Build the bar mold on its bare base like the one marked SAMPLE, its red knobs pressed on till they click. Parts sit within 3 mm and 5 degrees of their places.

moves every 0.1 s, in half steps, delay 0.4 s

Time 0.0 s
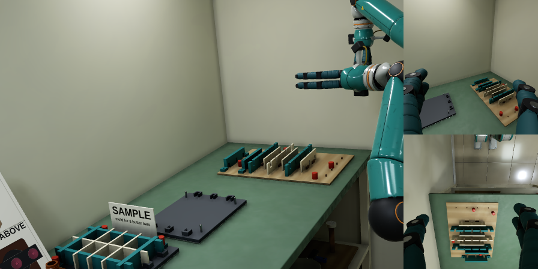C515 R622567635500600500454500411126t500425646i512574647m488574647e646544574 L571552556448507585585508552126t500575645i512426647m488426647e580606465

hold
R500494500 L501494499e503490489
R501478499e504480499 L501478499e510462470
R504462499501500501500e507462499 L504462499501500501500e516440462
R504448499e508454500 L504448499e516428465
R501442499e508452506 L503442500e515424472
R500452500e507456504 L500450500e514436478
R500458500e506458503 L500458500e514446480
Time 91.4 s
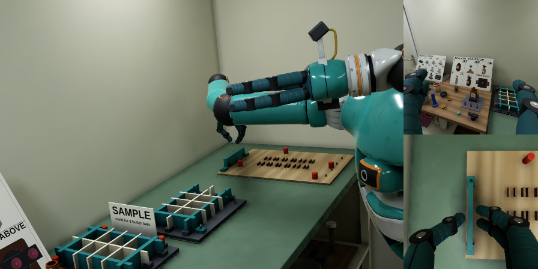C515 R517623691518593531587500451016t500483645i512516647m488516647e513575600 L513532432403507521522508597126t500575645i512426647m488426647e600576371

hold
hold
hold
R500508500
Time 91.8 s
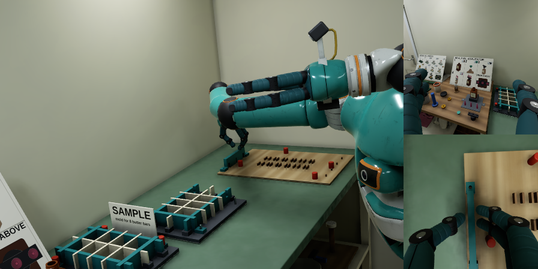C515 R518630694519593532586499450016t500483645i512516647m488516647e515578602 L513532432403507521522508597126t500575645i512426647m488426647e600576371

R500518500500502500500
R500524500
R500522500
R500518500
R500512500
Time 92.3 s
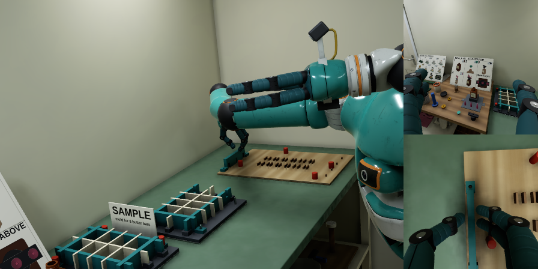C515 R518632694519593531586499449016t500483645i512516647m488516647e515579602 L513532432403507521522508597126t500575645i512426647m488426647e600576371

R500506500
hold
hold
Rt500503500i500496500m500496500
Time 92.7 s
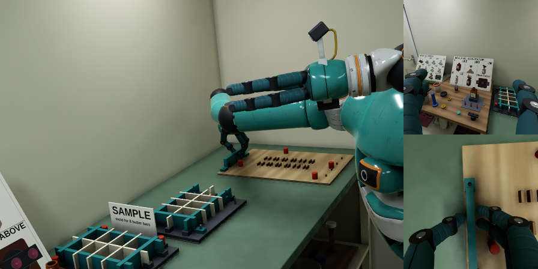C515 R518636694519593531586499449016t500483645i512516647m488516647e515581602 L513532432403507521522508597126t500575645i512426647m488426647e600576371

Rt500504500i500495500m500495500
Ri500495500m500495500
Rt500504501i500495500m500495500
Rt500504499i500497499m500496499
Rt500513494i500490495m500490495
Rt500522488i500483491m500483491
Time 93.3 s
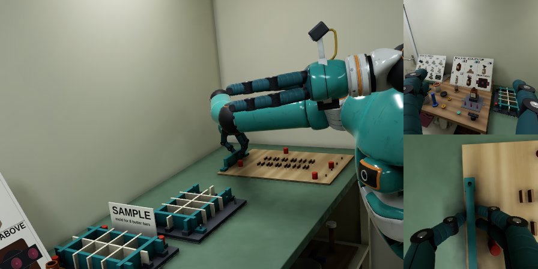C515 R518636694519593531586499449010t500485645i512513647m488513647e515581602 L513532432403507521522508597126t500575645i512426647m488426647e600576371

Rt500523487i500482491m500481491
Rt500523487i500481491m500481491
hold
hold
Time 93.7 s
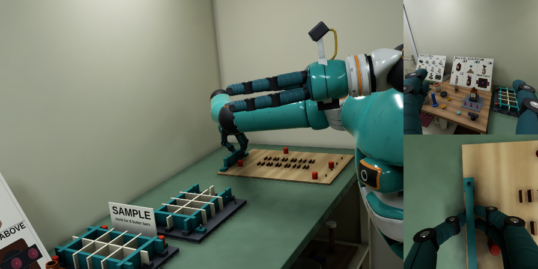C515 R518636694519593531586499449006t500488645i512511646m488511646e515581602 L513532432403507521522508597126t500575645i512426647m488426647e600576371

R500476500
R501450499
R499426493
R495416483500498500500
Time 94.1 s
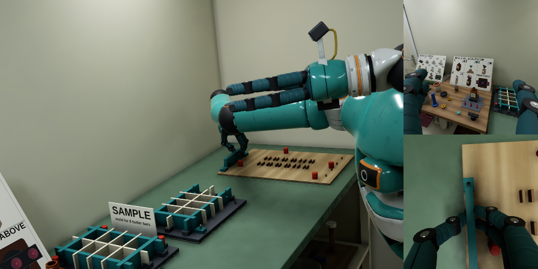C515 R518636694519593531586499449006t500488645i512511646m488511646e515581602 L513532432403507521522508597126t500575645i512426647m488426647e600576371

R488436462499486499500
R480468442499472499500
R474490430501464499500
R474498427501462499500
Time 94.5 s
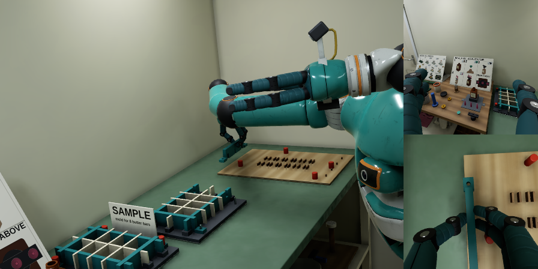C515 R518622692519593532586500450006t500488644i512511646m488511646e513574600 L513532432403507521522508597126t500575645i512426647m488426647e600576371

R474500427499464499500
R474500427499464499500
R474502427499464499500
R476502426500464497500
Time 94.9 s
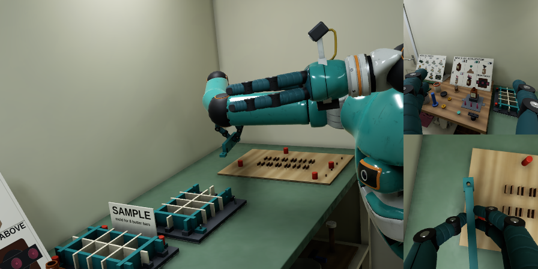C515 R512617679511593536596499472006t500488644i512511646m488511646e507572584 L513532432403507521522508597126t500575645i512426647m488426647e600576371

R474500427500464497500
R474500427499464499500
R474500427499464499500
R474500427499464499500
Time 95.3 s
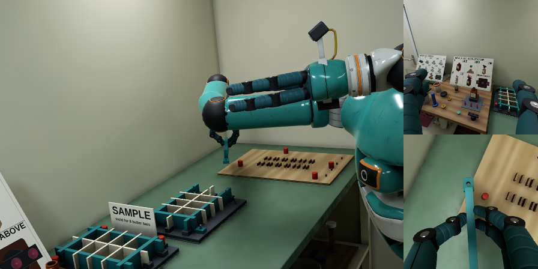C515 R507617663502593538600498499006t500488644i512511646m488511646e504570568 L513532432403507521522508597126t500575645i512426647m488426647e600576371

R474500427499464499500
R474500427499464499500
R476500429499464499500
R474500430500464500500
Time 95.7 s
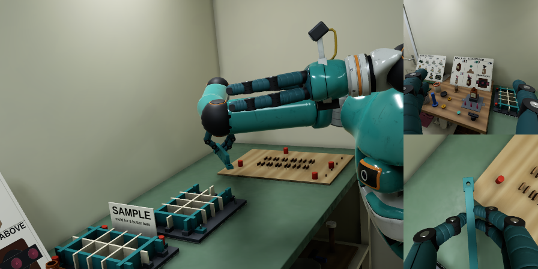C515 R501617647493593537597497526006t500488644i512511646m488511646e504569552 L513532432403507521522508597126t500575645i512426647m488426647e600576371

R474500430500464500500
R474500427499464499500
R474500427499464499500
R476500429499464499500
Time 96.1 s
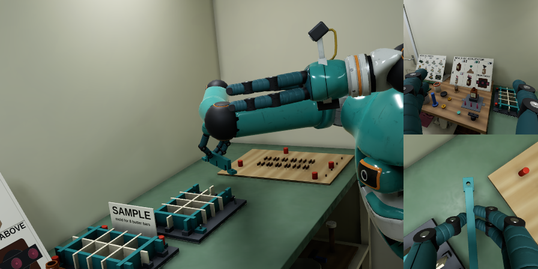C515 R495617632483593534586497551006t500488644i512511646m488511646e507568539 L513532432403507521522508597126t500575645i512426647m488426647e600576371

R477500433499466499500
R478502440499470499500
R481508452500476500500
R485514462500482500500
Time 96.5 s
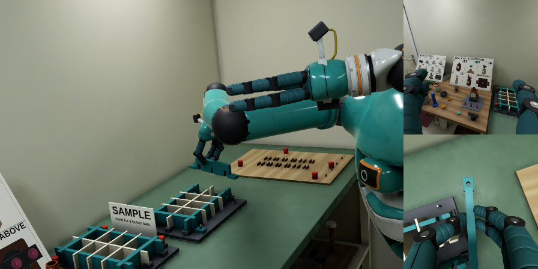C515 R490617616476593528569496572006t500488644i512511646m488511646e511568527 L513532432403507521522508597126t500575645i512426647m488426647e600576371

R492520474499490499500
R495522486
R497514494
hold
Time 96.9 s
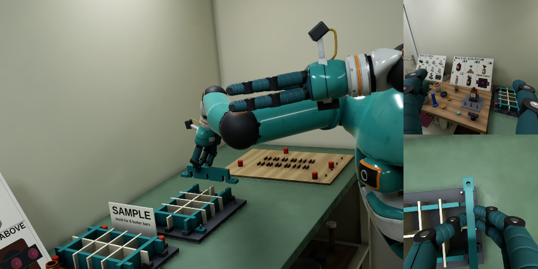C515 R485619605471593523555496584006t500488644i512511646m488511646e515569519 L513532432403507521522508597126t500575645i512426647m488426647e600576371

hold
R500500500
R501504499
R501508499
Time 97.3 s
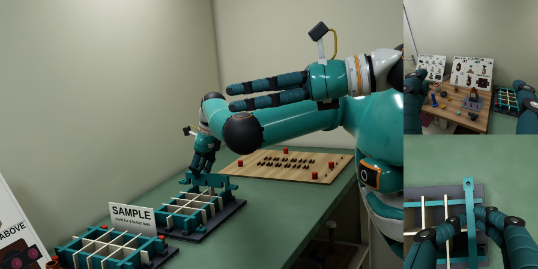C515 R485622603471593522553496585006t500488644i512511646m488511646e516571518 L513532432403507521522508597126t500575645i512426647m488426647e600576371

R501508499e500498500
R500508500
R500508500
R500510500
R500510500
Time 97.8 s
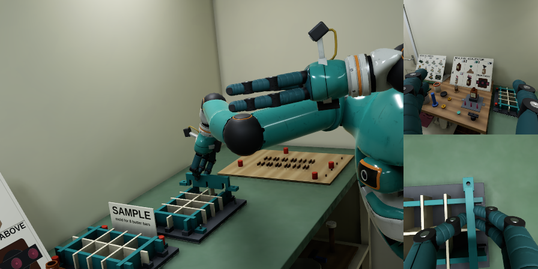C515 R485623603471593522553496585006t500488644i512511646m488511646e516572518 L513532432403507521522508597126t500575645i512426647m488426647e600576371

R500512500
R500512500
R500510500
R500510500
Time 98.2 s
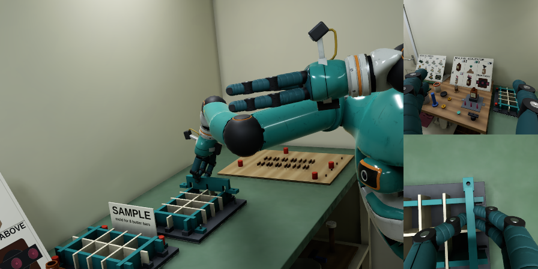C515 R485625603471593522553496584006t500488644i512511646m488511646e516573518 L513532432403507521522508597126t500575645i512426647m488426647e600576371

R500512500
R500512500
R500510500
R500510500
